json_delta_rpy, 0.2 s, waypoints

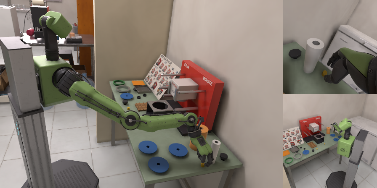R 510 -707 46, 16 -3 -99, -17 -99 1, 33, tips 15 23 124, 23 70 125, 6 71 125, -10 41 66. Base. Camera -265 -1085 775, 59 68 -44, 78 -62 8

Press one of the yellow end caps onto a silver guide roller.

{"arm": {"position": {"x": 5.3, "y": -0.3, "z": -27.5}, "rotation": {"roll": -0.1, "pitch": -0.9, "yaw": 1.6}, "thumb": {"thumb_x": -0.1, "thumb_y": 0.0, "thumb_z": 0.0}, "index": {"index_x": 0.0, "index_y": 0.1, "index_z": 0.0}, "middle": {"middle_x": 0.0, "middle_y": 0.0, "middle_z": -0.3}, "ring": {"ring_x": 0.0, "ring_y": 0.0, "ring_z": -1.3}}, "base": {"forward": 0.3, "left": 0.0, "turn_left": -0.1}}
